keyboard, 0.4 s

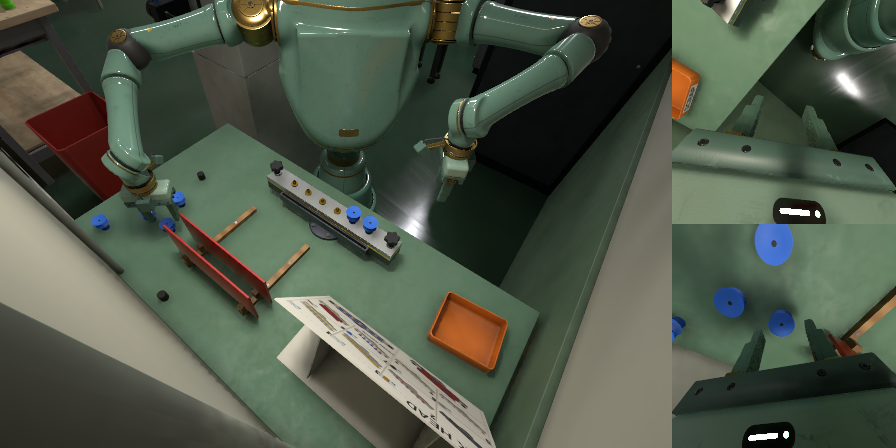R -455 739 547, -1 100 0, 99 1 12, 56. L 280 625 566, 0 100 0, 13 0 99, 56. Base. Camera 1657, 2 81 58, 100 -2 0

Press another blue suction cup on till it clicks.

R> a2 f23 s1
